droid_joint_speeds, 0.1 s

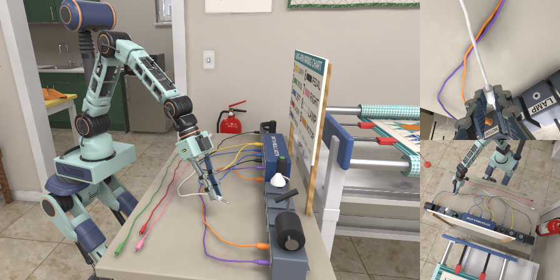R joints 5 25 -10 101 8 25 -5, 638 -149 103, 48 -14 -87, 26 97 -1, 14. Torso joints 234. Base. Camera 918 -838 548, -37 86 -35, 92 39 0

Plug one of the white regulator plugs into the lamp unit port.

[0.52, 0.31, 0.71, -0.47, 0.20, 0.27, -1.12, 1.00, 0.000, 0.000, 0.000, 0.00]
